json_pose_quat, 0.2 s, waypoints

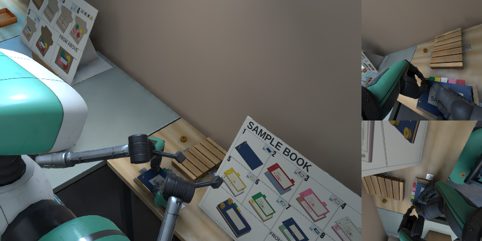R 478 55 63, 48 84 -26, -12 -23 -96, 17, tips 15 31 125, 21 63 125, 4 63 126, -12 63 121, -28 65 110. L 495 129 38, 5 3 -100, -82 -57 -6, 4, tips 17 -33 124, 17 -60 125, 7 -44 70, -10 -40 62, -21 -39 56. Base. Camera -54 -510 1000, 52 52 -68, 73 -68 4
{"right": {"position": [0.478, 0.055, 0.063], "rotation": [0.586, -0.769, 0.200, -0.158], "gripper": 0.017, "thumb": [0.015, 0.031, 0.125], "index": [0.021, 0.063, 0.125], "middle": [0.004, 0.063, 0.126], "ring": [-0.012, 0.063, 0.121], "little": [-0.028, 0.065, 0.110]}, "left": {"position": [0.495, 0.129, 0.038], "rotation": [0.027, -0.886, 0.462, -0.014], "gripper": 0.004, "thumb": [0.017, -0.033, 0.124], "index": [0.017, -0.060, 0.125], "middle": [0.007, -0.044, 0.070], "ring": [-0.010, -0.040, 0.062], "little": [-0.021, -0.039, 0.056]}, "base": [0.000, 0.000, 0.000]}

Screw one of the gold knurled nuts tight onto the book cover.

{"right": {"position": [0.478, 0.054, 0.063], "rotation": [0.589, -0.767, 0.199, -0.159], "gripper": 0.018, "middle": [0.003, 0.067, 0.126]}, "left": {"position": [0.495, 0.130, 0.038], "rotation": [0.026, -0.850, 0.527, -0.016], "gripper": 0.000, "thumb": [0.018, -0.061, 0.112], "index": [0.021, -0.032, 0.112], "middle": [0.007, -0.044, 0.067], "ring": [-0.010, -0.040, 0.059], "little": [-0.021, -0.039, 0.054]}, "base": [0.000, 0.001, 0.000]}
